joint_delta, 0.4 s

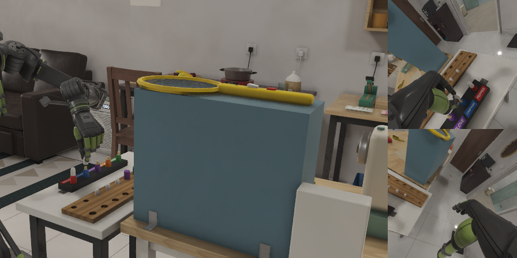R joints 89 36 -62 113 -117 104 -114, 482 -124 288, 0 0 -100, 100 0 0, 96, tips 15 -12 123, 21 106 124, 4 106 125, -13 107 122, -28 104 102. L joints 49 45 -52 116 41 -79 42, 495 163 89, 1 -1 -100, -97 24 -2, 2, tips 15 -34 125, 16 -57 126, 7 -45 65, -10 -41 58, -21 -41 52. Torso joints 341. Base. Camera 1472 -646 538, -55 79 -27, 81 58 4

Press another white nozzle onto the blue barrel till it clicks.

L495506501505502502500498t500490497i501509497m500500500r500500500l500500500 B500500500
